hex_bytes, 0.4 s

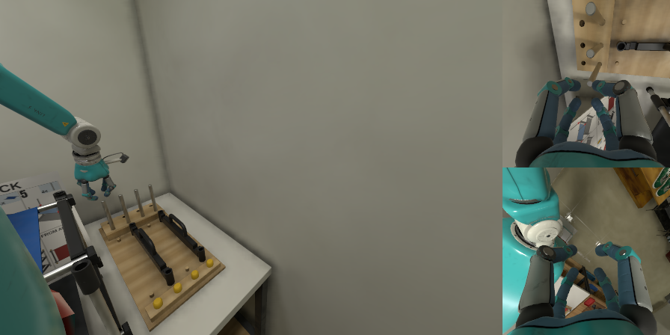R 117 -271 -416, 13 98 -14, -68 -1 -73, 40, tips 0 -27 123, 27 0 123, 0 27 123, -27 0 123. L -495 314 532, -20 96 18, 98 20 5, 28, tips 0 21 123, 20 0 123, 0 -20 123, -20 0 123. Base. Head 43 23. Camera 500, 0 39 92, 100 0 0

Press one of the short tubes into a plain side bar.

800800800800800800AE28008008008008008008008008008008008007EA80A8578038107DBC7E800800800800800800800800800800800800800800800800800
